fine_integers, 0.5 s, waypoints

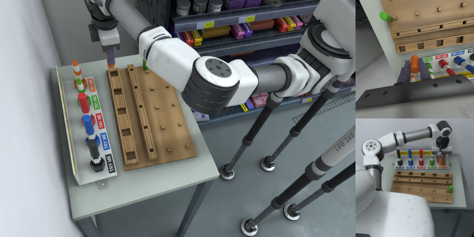R 736 -254 152, -1 1 -100, -5 100 1, 21. Base. Camera 787 392 776, -25 -52 -82, -95 28 11
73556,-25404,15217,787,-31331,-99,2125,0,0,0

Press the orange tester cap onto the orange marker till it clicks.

83517,-27895,18711,790,-31415,-97,1133,-4,2,-1
